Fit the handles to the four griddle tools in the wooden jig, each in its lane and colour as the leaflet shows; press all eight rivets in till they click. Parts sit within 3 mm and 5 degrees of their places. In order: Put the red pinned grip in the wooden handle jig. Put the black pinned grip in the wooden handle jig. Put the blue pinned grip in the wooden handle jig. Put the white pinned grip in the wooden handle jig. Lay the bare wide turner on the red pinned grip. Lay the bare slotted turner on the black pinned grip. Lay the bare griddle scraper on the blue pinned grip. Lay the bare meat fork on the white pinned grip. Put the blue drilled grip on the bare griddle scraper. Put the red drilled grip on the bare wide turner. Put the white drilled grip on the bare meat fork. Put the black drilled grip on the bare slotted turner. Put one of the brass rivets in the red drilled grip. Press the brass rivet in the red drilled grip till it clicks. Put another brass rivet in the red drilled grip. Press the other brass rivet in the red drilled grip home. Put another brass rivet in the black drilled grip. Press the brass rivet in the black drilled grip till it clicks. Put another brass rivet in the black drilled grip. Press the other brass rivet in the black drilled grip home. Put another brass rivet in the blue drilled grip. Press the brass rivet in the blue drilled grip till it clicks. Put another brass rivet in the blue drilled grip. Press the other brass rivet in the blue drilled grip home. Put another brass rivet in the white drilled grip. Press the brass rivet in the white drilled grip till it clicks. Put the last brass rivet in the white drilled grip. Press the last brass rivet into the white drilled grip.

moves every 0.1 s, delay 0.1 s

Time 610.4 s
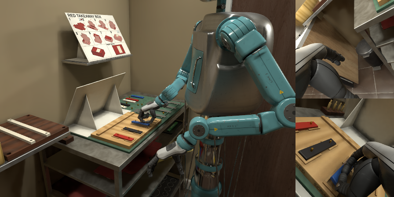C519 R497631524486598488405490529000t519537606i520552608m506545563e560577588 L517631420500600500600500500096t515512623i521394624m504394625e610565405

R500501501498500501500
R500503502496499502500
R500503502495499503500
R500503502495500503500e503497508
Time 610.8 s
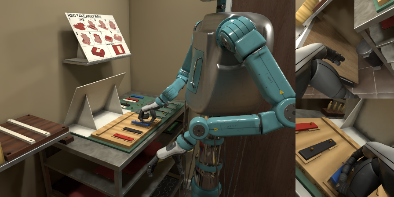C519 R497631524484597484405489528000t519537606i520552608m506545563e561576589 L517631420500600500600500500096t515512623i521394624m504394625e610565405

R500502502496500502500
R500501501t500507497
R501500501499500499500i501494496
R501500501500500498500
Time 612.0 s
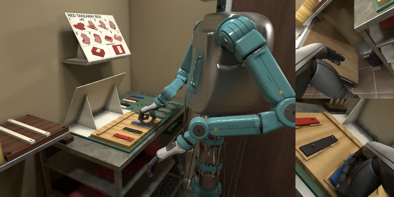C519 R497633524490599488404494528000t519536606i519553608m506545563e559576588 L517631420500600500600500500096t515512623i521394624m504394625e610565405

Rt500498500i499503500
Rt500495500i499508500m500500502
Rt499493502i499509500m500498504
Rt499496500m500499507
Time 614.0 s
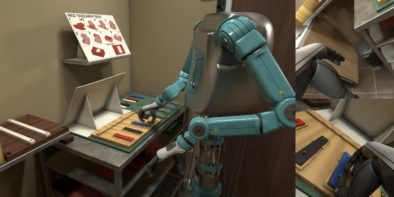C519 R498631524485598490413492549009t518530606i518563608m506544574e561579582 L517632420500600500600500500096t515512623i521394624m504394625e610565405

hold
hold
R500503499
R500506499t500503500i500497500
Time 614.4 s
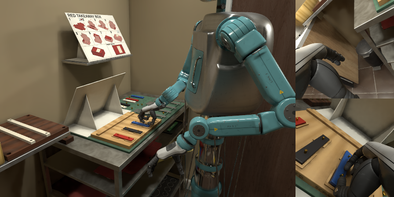C519 R498632524485598490413492549009t518530606i518563608m506544574e561579581 L517631420500600500600500500096t515512623i521394624m504394625e610565405

R500505499t500505500i501495500
Ri501495500
Ri501495500
Ri500495500
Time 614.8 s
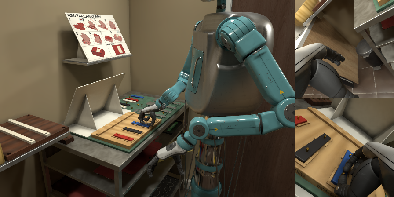C519 R498633524485598490413492549002t518534606i519559608m506544574e561579581 L517631420500600500600500500096t515512623i521394624m504394625e610565405

Rt500501500i500495500
Rt500502500i500495499
Rt500503500i500498499
Rt500503500i500500499
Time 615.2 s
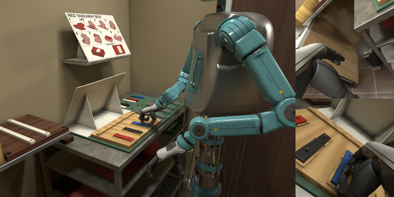C519 R498633524485598490413492549000t518536606i519554608m506544574e561579581 L517631420500600500600500500096t515512623i521394624m504394625e610565405

Rt500500501
Rt500500499i501496498m500500499
Rt500503498i501493497m500500497
R500499500t501506496i502491496
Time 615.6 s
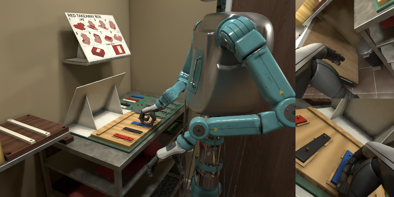C519 R498633524485598490413492549000t518537606i519554608m506544574e561579581 L517631420500600500600500500096t515512623i521394624m504394625e610565405

R500496500t501504498i501495498m500500497
R500493500501500499500t500503499i500497499m500500497
R499492499504500497500m500500497
R498493498507501496500m500500497
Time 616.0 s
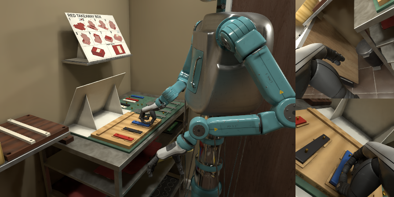C519 R498631524487599492413492549000t518537606i519552608m506544570e561579581 L517631420500600500600500500096t515512623i521394624m504394625e610565405

R499493498509500496500m500500497
R500494498509500496500
R499496499506500497500t501504498m500500497
hold
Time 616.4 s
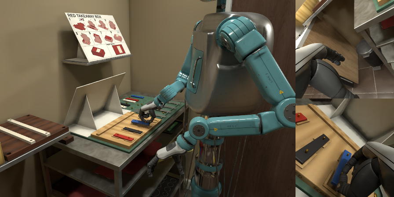C519 R498629524492600503413491548000t518537606i519552608m506544566e557579576 L517631420500600500600500500096t515512623i521394624m504394625e610565405

hold
hold
R501502500499503502500
R501503499498505505500
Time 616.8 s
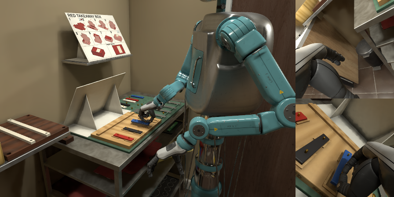C519 R497629524492600504413491548000t518538606i519552608m506544564e557579575 L517631420500600500600500500096t515512623i521394624m504394625e610565405

R500504499498506506500
R500504500498506505500
R500505500498505504500
R500505500499504503500
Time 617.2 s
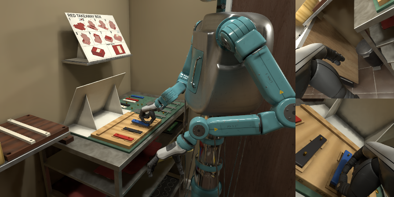C519 R497630523485599502418487556000t518538606i519552608m506544564e559580573 L517631420500600500600500500096t515512623i521394624m504394625e610565405

R500504499
hold
R500500500
hold
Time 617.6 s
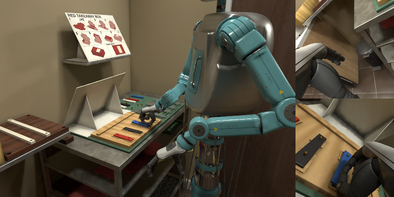C519 R497632523484599502420485558000t518538606i519552608m506544564e560581572 L517631420500600500600500500096t515512623i521394624m504394625e610565405

hold
R500500500498499502500e499499505
R500500500497499504500e501499508
R500501501497499505500
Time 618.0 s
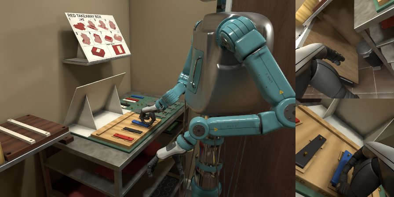C519 R497632523482598500420485558000t518538606i519552608m506544564e560580573 L517631420500600500600500500096t515512623i521394624m504394625e610565405

R501501501496499505500
R501501501495499504500
R500502501494500503500
R501502502
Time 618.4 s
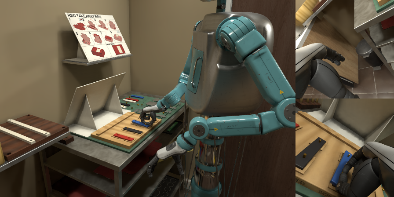C519 R497632523475597494420484558000t518538606i519552608m506544564e562580576 L517631420500600500600500500096t515512623i521394624m504394625e610565405

hold
R501500500499500499500
R501501500
R500501500502499497500
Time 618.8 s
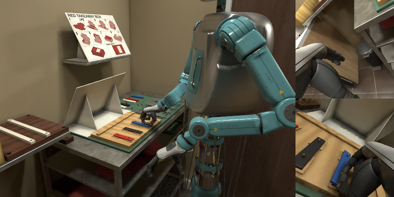C519 R498632524475596491420485559000t518538606i519552608m506544564e563580578 L517631420500600500600500500096t515512623i521394624m504394625e610565405

R500501500504499496500
R499501499505500496500
R499502498506501496500t500502499
R499502499504500497500t500501500i500499500
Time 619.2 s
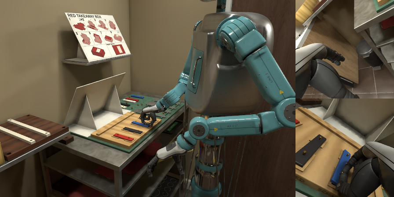C519 R498633524480598495419486558000t518538606i519553608m506544564e561580576 L517631420500600500600500500096t515512623i521394624m504394625e610565405

Rt500499500i500501500
Rt500498500
Rt500497500i500502500
Ri499503500
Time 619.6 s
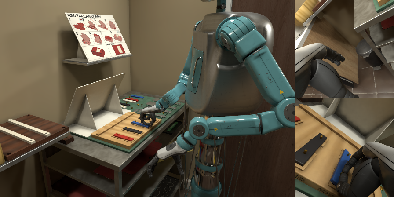C519 R498633524482598498419486557000t518537605i519553608m506544564e560580575 L517631420500600500600500500096t515512623i521394624m504394625e610565405

Rt501493502i499508500m500500502
Rt500489503i498512500
Rt500488503i499509500m500499507
Rt499490502i499503500m500499507
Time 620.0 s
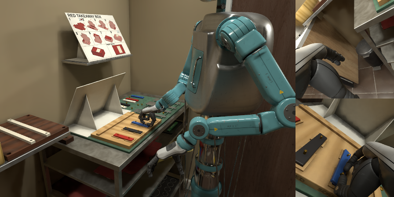C519 R497633524482598498419486557004t518533605i518561608m506544566e560580575 L517631420500600500600500500096t515512623i521394624m504394625e610565405

R501502499t499492502i500499500m500500506
Rm500501503
hold
Rm500500501
